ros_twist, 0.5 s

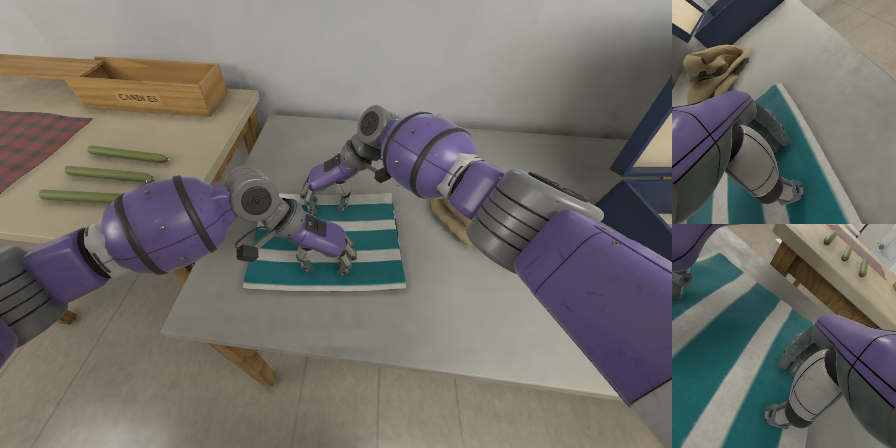R 600 20 25, 0 0 -100, 0 100 0, 45, tips 15 17 124, 21 77 126, 4 77 126, -13 77 122. L 441 21 24, 0 0 -100, 0 100 0, 45, tips 15 -17 125, 21 -77 126, 4 -77 126, -13 -78 122. Base. Head 0 52. Camera 172 0 511, 61 0 -79, 0 -100 0

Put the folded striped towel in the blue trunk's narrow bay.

right_twist: {linear: {x: 0.000, y: 0.000, z: -0.011}, angular: {x: 0.00, y: 0.00, z: 0.00}}
right_gripper: {position: 0.036}
right_thumb: {thumb_x: 0.002, thumb_y: 0.018, thumb_z: -0.002}
right_index: {index_x: 0.001, index_y: -0.009, index_z: -0.001}
right_middle: {middle_x: 0.001, middle_y: -0.006, middle_z: -0.002}
right_ring: {ring_x: 0.000, ring_y: -0.012, ring_z: 0.000}
left_twist: {linear: {x: 0.000, y: 0.000, z: -0.009}, angular: {x: 0.00, y: 0.00, z: 0.00}}
left_gripper: {position: 0.037}
left_thumb: {thumb_x: 0.001, thumb_y: -0.016, thumb_z: -0.003}
left_index: {index_x: 0.000, index_y: 0.010, index_z: -0.002}
left_middle: {middle_x: 0.000, middle_y: 0.004, middle_z: -0.002}
left_ring: {ring_x: 0.000, ring_y: 0.014, ring_z: 0.000}
cmd_vel: {linear: {x: 0.000, y: 0.000}, angular: {z: 0.000}}
head: {pan: 0.00, tilt: 0.00}
